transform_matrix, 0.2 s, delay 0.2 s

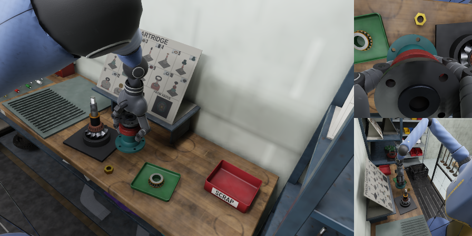R 664 -12 147, -5 4 -100, -59 80 6, 50, tips 0 -37 176, 15 35 178, -15 36 177. Base. Camera 528 -716 744, 33 74 -59, 94 -33 11
matrix: -0.804 -0.593 -0.047 0.664 -0.595 0.803 0.043 -0.012 0.012 0.063 -0.998 0.147; gripper: 0.050; thumb: 0.000 -0.037 0.176; index: 0.015 0.035 0.178; middle: -0.015 0.036 0.177
base: 0.000 0.000 0.000

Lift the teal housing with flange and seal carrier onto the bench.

matrix: -0.804 -0.593 -0.043 0.664 -0.595 0.802 0.050 -0.012 0.005 0.066 -0.998 0.076; gripper: 0.035; thumb: 0.000 -0.016 0.169; index: 0.015 0.018 0.173; middle: -0.015 0.018 0.172
